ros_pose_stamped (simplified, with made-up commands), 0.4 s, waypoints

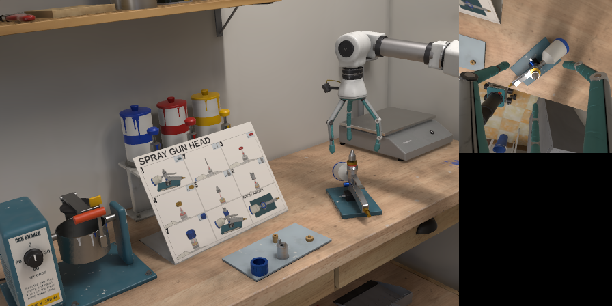R 647 -400 1074, 0 0 -100, -32 -95 0, 132, tips 0 -71 200, 64 37 200, -62 36 200. Base. Camera -165 798 1569, 71 -62 -33, -68 -73 -8
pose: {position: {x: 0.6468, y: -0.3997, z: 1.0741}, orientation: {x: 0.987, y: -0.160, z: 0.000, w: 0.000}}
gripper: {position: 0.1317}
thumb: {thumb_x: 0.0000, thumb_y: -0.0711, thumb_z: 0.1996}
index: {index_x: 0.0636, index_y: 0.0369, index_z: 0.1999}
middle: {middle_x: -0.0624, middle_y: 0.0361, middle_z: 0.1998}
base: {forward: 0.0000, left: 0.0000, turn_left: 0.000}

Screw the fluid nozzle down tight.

pose: {position: {x: 0.6473, y: -0.3995, z: 1.0685}, orientation: {x: 0.998, y: 0.063, z: -0.001, w: 0.000}}
gripper: {position: 0.0951}
thumb: {thumb_x: 0.0000, thumb_y: -0.0508, thumb_z: 0.1995}
index: {index_x: 0.0473, index_y: 0.0272, index_z: 0.1998}
middle: {middle_x: -0.0459, middle_y: 0.0262, middle_z: 0.1997}
base: {forward: -0.0003, left: -0.0006, turn_left: 0.000}
